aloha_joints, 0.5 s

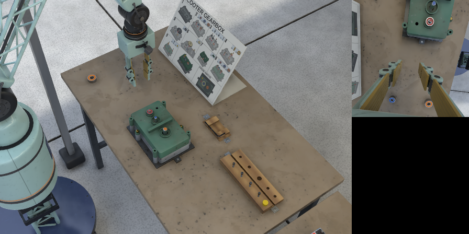R joints 0 31 132 -3 18 -87, 581 -7 144, -1 -2 -100, -100 0 1, 52. Torso joints 154. Camera 6 -1146 1547, 33 50 -80, 84 -55 0
[0.001, 0.537, 2.301, -0.056, 0.312, -1.518, 0.29, 0.154]

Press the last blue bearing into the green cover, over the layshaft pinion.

[-0.174, 0.630, 2.231, 0.007, 0.282, -1.403, 0.29, 0.154]
